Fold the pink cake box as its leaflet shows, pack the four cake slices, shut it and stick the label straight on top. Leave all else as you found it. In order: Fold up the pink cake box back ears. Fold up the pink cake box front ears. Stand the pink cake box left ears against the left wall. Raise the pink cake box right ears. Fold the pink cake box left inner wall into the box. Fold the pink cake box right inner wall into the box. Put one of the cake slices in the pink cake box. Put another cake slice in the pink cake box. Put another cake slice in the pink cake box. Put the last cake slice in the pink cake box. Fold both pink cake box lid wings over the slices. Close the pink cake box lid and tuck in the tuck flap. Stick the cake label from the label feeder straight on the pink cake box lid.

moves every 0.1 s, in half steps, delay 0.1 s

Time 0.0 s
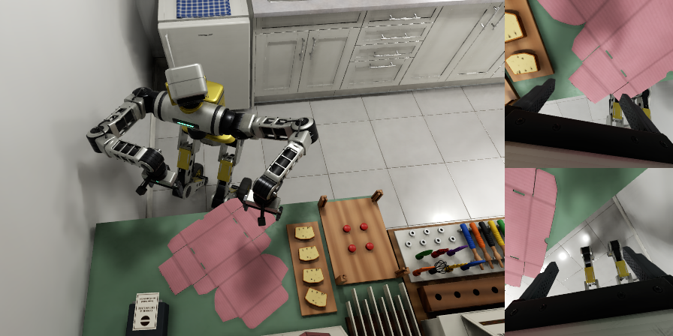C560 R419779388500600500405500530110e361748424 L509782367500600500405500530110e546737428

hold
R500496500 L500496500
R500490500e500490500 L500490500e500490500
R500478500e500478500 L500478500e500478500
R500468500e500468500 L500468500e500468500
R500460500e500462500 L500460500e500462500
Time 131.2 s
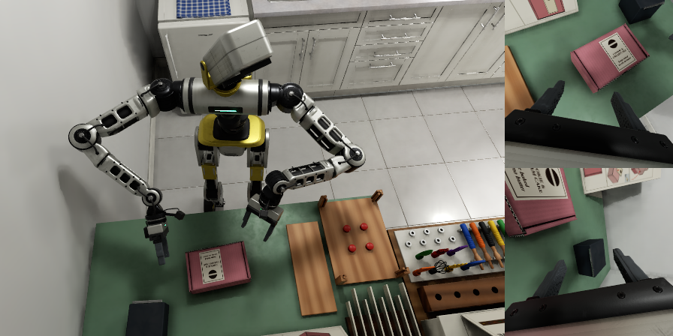C560 R426779322519550415511413451080e362722407 L502774345469581450416500554080e584741402

hold
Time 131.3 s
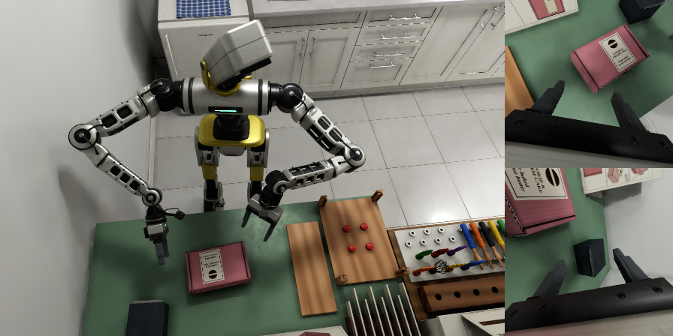C560 R426779322519550415511413451080e362722407 L502774345469581450416500554080e584741402

done
